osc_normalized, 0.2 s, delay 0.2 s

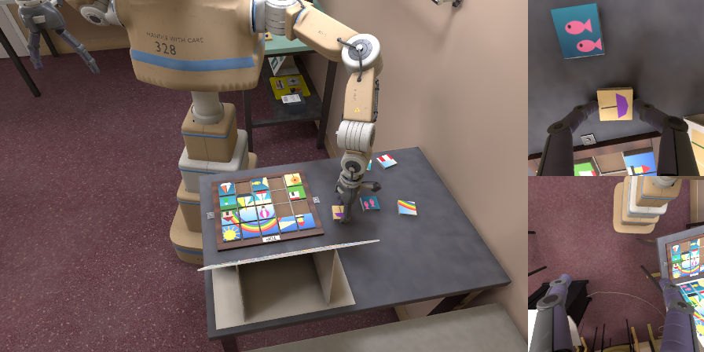R 351 -209 434, 0 0 -100, 0 100 0, 126, tips 0 -74 146, 0 74 147. L 391 516 17, 0 0 -100, 99 12 0, 48, tips 0 32 147, 0 -33 147. Base. Camera 1008 372 860, -65 -10 -75, -14 99 -1

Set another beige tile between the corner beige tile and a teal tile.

[0.000, 0.000, 0.000, 0.000, 0.000, 0.000, -1.00, 0.000, 0.000, 0.000, 0.000, 0.000, 0.000, -0.007, -0.010, 0.069, -0.002, 0.002, -0.014, 0.51, 0.000, -0.012, -0.004, 0.000, 0.009, -0.004, 0.000, 0.000, 0.000]
